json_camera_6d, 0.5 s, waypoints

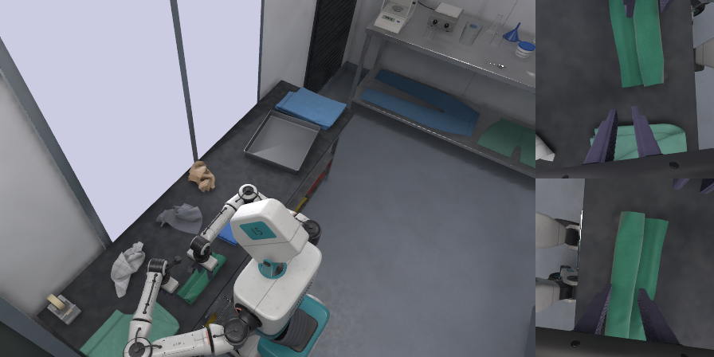R -280 425 1681, -5 62 78, -84 -45 30, 46. L -422 490 1587, -6 62 78, 84 45 -30, 24. Base. Camera 1639, 6 -62 -78
{"right": {"position": [-0.280, 0.425, 1.681], "rotation": [-0.542, 0.640, -0.545, -0.839, -0.451, 0.304], "gripper": 0.046}, "left": {"position": [-0.422, 0.490, 1.587], "rotation": [0.541, -0.636, 0.550, 0.839, 0.453, -0.301], "gripper": 0.024}, "base": [0.000, 0.000, 0.000]}

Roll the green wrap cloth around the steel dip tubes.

{"right": {"position": [-0.282, 0.387, 1.713], "rotation": [-0.542, 0.641, -0.543, -0.839, -0.449, 0.307], "gripper": 0.033}, "left": {"position": [-0.386, 0.470, 1.620], "rotation": [0.541, -0.635, 0.551, 0.839, 0.446, -0.311], "gripper": 0.024}, "base": [0.000, 0.000, 0.000]}
